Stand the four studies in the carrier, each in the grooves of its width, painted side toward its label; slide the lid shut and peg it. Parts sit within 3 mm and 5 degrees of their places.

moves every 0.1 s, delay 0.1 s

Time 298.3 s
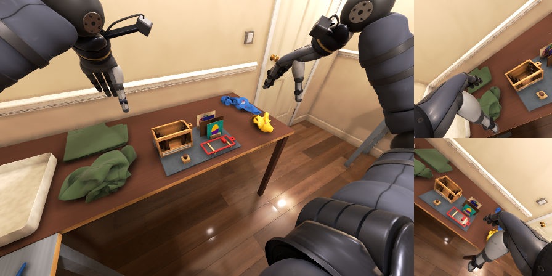C539 R557547365500600500447500585096t515488623i521606624m504606625r487607622l472604602e613554308 L439547351500600500552500415096t515512623i521394624m504394625r487393622l472396602e405527270 E468540

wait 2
Li501500500r500511501l500502501
Li502500500m501500500r500542494l502524507
Li502500500m502500500r502563467l506554496
Lr503549448l507560467
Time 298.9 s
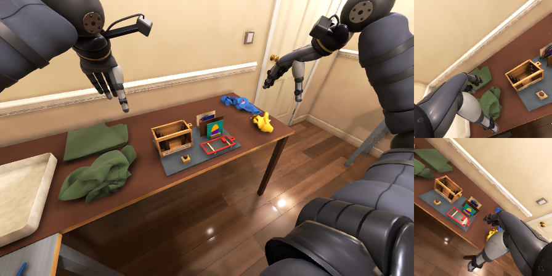C539 R557547365500600500447500585096t515488623i521606624m504606625r487607622l472604602e613554308 L439547351500600500552500415096t515512623i523395624m505394625r488440612l475426609e405527270 E468540

Ll504536455
Ll501509467
Ll500499486
Lr500499495l501500495
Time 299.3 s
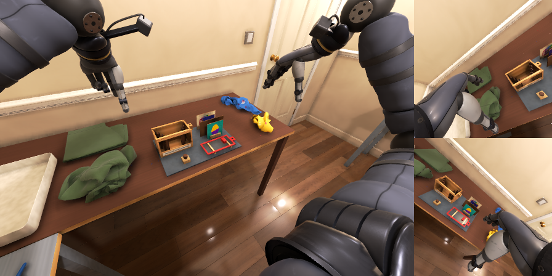C539 R557547365500600500447500585096t515488623i521606624m504606625r487607622l472604602e613554308 L439547351500600500552500415096t515512623i523394624m506394625r490461570l478462563e405527270 E468540

Ll501499497 B502500497
Lr500500498 B507500488
Lr500500499 B514500475
R501501502 B521499462
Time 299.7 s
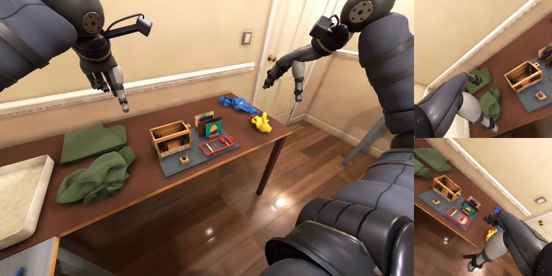C539 R557547366500600500447500585096t515488623i521606624m504606625r487607622l472604602e613554309 L439547351500600500552500415096t515512623i523394624m506394625r490460567l479461560e405527269 E468540

L501501503 B526499452
B531498444
R501500500 L501500501 B536498436
L501500500 B540497430
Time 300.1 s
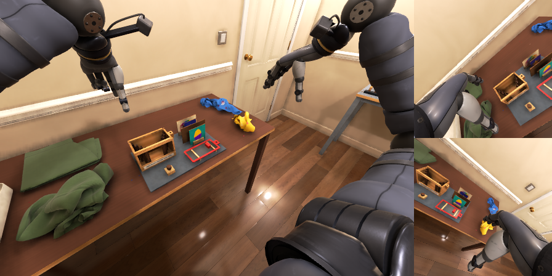C539 R558547365500600500448500585096t515488623i521606624m504606625r487607622l472604602e612555309 L439547352500600500552500415096t515512623i523394624m506394625r490460566l479461560e405527266 E468540

B542497427
B542497426
B542497426
R501500498 B541497428
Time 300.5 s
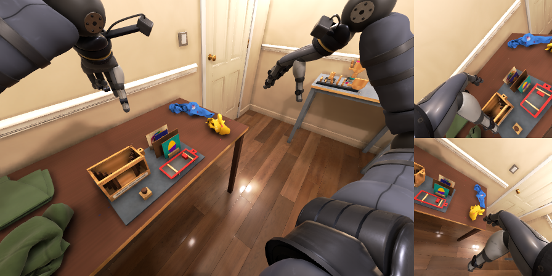C540 R558547365500600500447500585096t515488623i521606624m504606625r487607622l472604602e614555307 L439547351500600500552500415096t515512623i523394624m506394625r490460566l479461560e406527270 E468540

B538497432
B535498439
B530498447
B525498456
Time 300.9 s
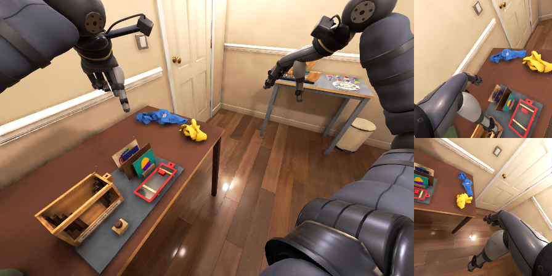C540 R558548365500600500447500585096t515488623i521606624m504606625r487607622l472604602e614555307 L439547351500600500552500415096t515512623i523394624m506394625r490460566l479461560e405527270 E468540

R500499499 B519499466
R500499499 L500499498 B512499480
R498499499 B505499490
L498499497
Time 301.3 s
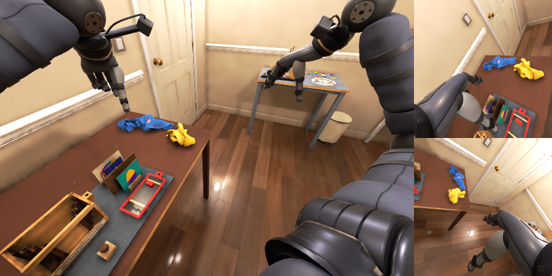C540 R558548365500600500447500585096t515488623i521606624m504606625r487607622l472604602e613554307 L439547351500600500552500415096t515512623i523394624m506394625r490460566l479461560e405527270 E468540

hold
R500499499
hold
hold
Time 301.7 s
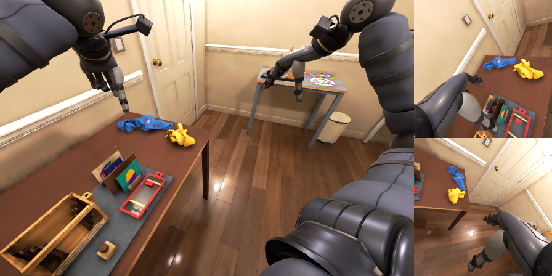C539 R558547365500600500447500585096t515488623i521606624m504606625r487607622l472604602e613554308 L439547351500600500552500415096t515512623i523394624m506394625r490460566l479461560e405527270 E468540

hold
hold
B500500500
E513502
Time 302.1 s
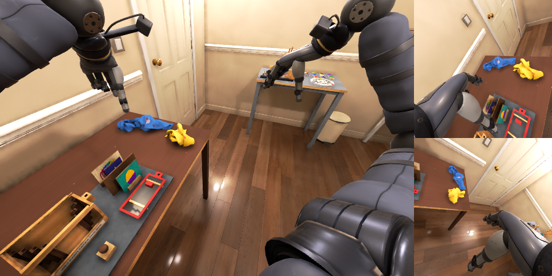C539 R558547365500600500447500585096t515488623i521606624m504606625r487607622l472604602e613554308 L439547351500600500552500415096t515512623i523394624m506394625r490460566l479461560e405527270 E468540

E539507
E572513
E603518
E624522
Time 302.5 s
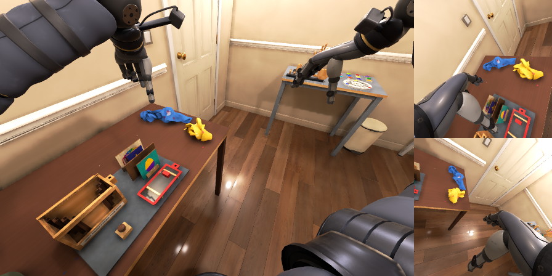C542 R590546347500600500471500596096t515488623i521606624m504606625r487607622l472604602e629554277 L471546363500600500529500404096t515512623i523394624m506394625r490460566l479461560e418527293 E482543

E632524
E624522
E602518
E569512
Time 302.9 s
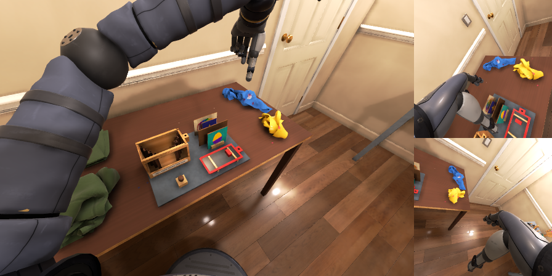C548 R636545284500600500524500597096t515488623i521606624m504606625r487607622l472604602e634552204 L543544359500600500476500403096t515512623i523394624m506394625r490460566l479461560e461525326 E513548

hold
hold
hold
hold
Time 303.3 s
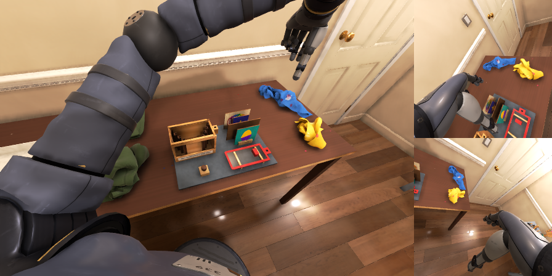C549 R642544267500600500536500593096t515488623i521606624m504606625r487607622l472604602e630551187 L559544353500600500464500407096t515512623i523394624m506394625r490460566l479461560e474524330 E521549

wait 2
L499501500t500499500i500502500m500501500
L497509502501497500500t500491501i500512501m500509500
L494518504501493500500t500488501i501515501m500512500
L490529506501489499500t500486501i501513500m500512500
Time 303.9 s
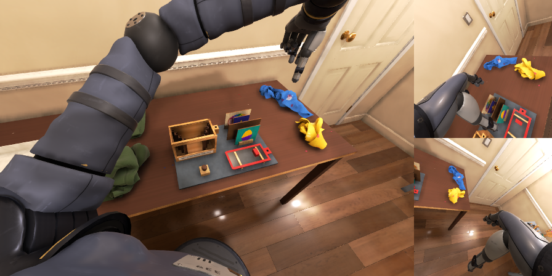C549 R642544266500600500536500593096t515488623i521606624m504606625r487607622l472604602e629551187 L558547353500600501467501406090t515507624i523403625m506400625r490460566l479461560e473525331 E521549

L487537508502486499500t500489500i500512500m500512500
L485542509503484500500t500490500i500512500m500512500
L485544509503484500500t500488500i500512500m500512500e494517506
L485545508502484500500t500488500i500512500m500512500
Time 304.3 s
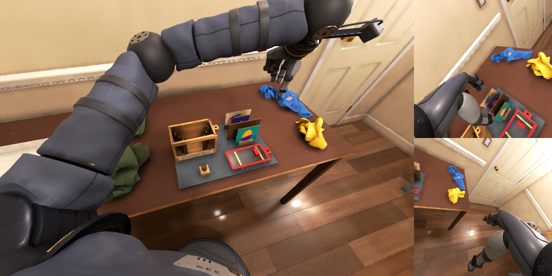C549 R642544266500600500536500593096t515488623i521606624m504606625r487607622l472604602e630551187 L552566357500600505491505401055t515490624i524422625m506417625r490460566l479461560e470535335 E521549

L484545509502483500500t500489500i500512500m500512500
L485545509503483501500t500490500i500512500m500512500
L486544508503485501500t500490500i500505500m500512500
L489543506502488500500t500490500i500505500m500505500
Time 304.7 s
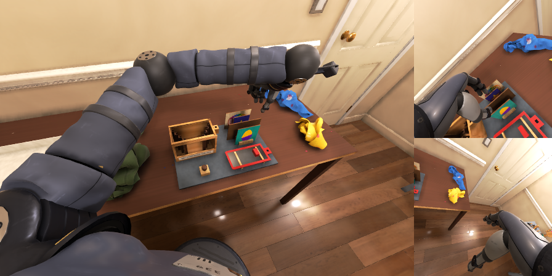C549 R642544266500600500536500593096t515488623i521606624m504606625r487607622l472604602e629551187 L545586361498600509516509402027t515476625i524435625m506433626r490460566l479461560e469545337 E521549

L492541505501491500500t500496500m500505500e500521501
L496532503t500496500e503513500
L499522501t500497499i499502499m500503499
L499511500500499500500t501488497i499506498m500505498r500499498l500500498
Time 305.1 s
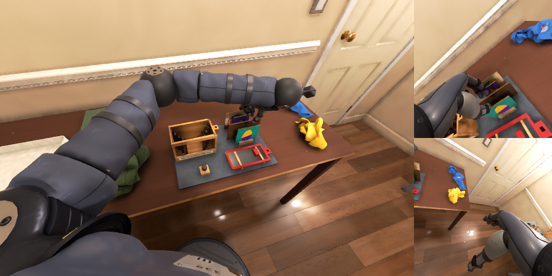C549 R642544266500600500536500593096t515488623i521606624m504606625r487607622l472604602e629551187 L543599363498600509524510403017t515470625i524438625m506438626r490460566l479461560e469551337 E521549

Lt500497499i500502499m500502499r500499500l500501500
Lt500494498i500503499m500503499r500500498l500500499
Lt499504501i500497501m500498501r500500501l500500501
hold
hold
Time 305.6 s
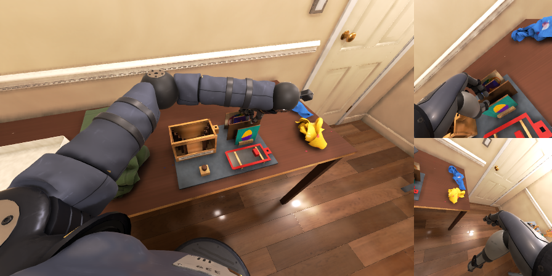C549 R642544266500600500536500593096t515488623i521606624m504606625r487607622l472604602e629551187 L543601363498600509525510404009t515465623i523441624m506440625r490460565l479461559e469553337 E521549

L500508499t500502501
L500516499
L500521500500501501500
L500522500t500496500i500503500m500504500
